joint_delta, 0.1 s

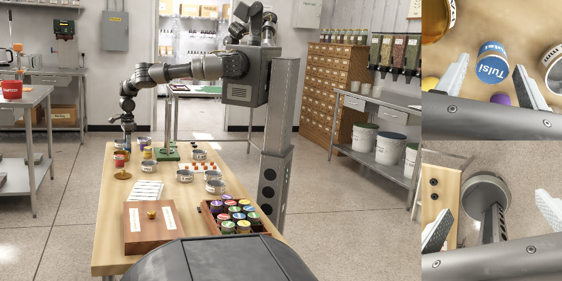R joints 164 55 -147 144 -68 30 -167, 319 -380 383, 0 0 -100, -48 -88 0, 110. L joints 81 17 -110 58 -66 5 0, 618 230 55, 0 0 -100, 72 -69 0, 59. Torso joints 817. Base. Camera -540 1820 625, 38 -89 -26, -91 -41 6

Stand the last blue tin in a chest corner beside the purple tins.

L500499500498500501499476 B500500500
